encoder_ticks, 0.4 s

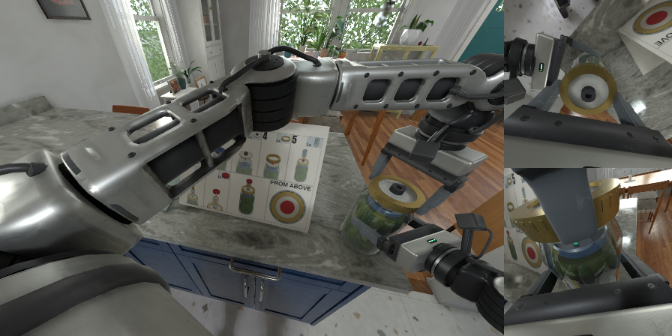R joints 73 60 -104 119 -19 -18 93, 475 -95 100, 65 67 -34, 72 -70 0, 103. L joints 101 -9 -93 56 -79 92 28, 479 -94 195, 1 -1 -100, 59 81 0, 93. Torso joints 468. Base. Head 31 40. Camera 112 44 461, 65 40 -64, 52 -86 0
2880,2728,865,3405,1831,1847,3103,103,3199,1951,993,2683,1155,3095,2369,93,468,0,0,2048,2403,2504

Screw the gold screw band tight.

2881,2728,864,3404,1834,1850,3104,93,3183,1956,1008,2693,1129,3106,1870,83,468,0,0,2048,2402,2503
